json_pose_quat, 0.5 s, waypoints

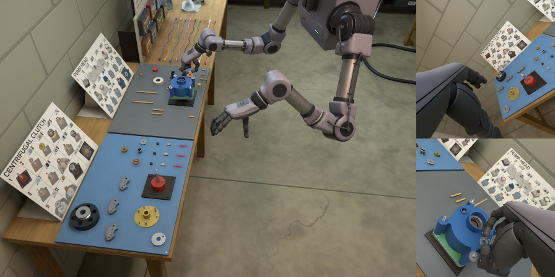R 533 -351 141, 1 0 -100, 100 -5 1, 4, tips 15 32 108, 22 59 109, 5 44 65, -12 42 58, -27 39 52. L 523 387 388, 26 20 -94, -95 24 -21, 96, tips 15 12 123, 26 -105 124, 5 -106 125, -16 -106 122, -40 -102 103. Base. Camera 787 1218 1213, -16 -69 -70, -98 22 0
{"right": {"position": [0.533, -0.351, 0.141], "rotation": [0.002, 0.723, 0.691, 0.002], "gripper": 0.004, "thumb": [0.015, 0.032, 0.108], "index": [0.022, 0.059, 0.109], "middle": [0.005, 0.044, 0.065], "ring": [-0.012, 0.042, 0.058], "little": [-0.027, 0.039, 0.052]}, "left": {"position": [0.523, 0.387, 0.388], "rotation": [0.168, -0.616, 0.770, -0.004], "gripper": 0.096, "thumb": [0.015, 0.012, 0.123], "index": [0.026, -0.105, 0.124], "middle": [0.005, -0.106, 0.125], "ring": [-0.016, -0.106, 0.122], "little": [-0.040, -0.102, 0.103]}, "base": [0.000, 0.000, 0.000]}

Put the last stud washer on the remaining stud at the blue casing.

{"right": {"position": [0.548, -0.270, 0.146], "rotation": [0.000, 0.707, 0.708, -0.001], "gripper": 0.000, "thumb": [0.016, 0.036, 0.107], "index": [0.022, 0.056, 0.108], "ring": [-0.011, 0.041, 0.058]}, "left": {"position": [0.523, 0.386, 0.388]}}
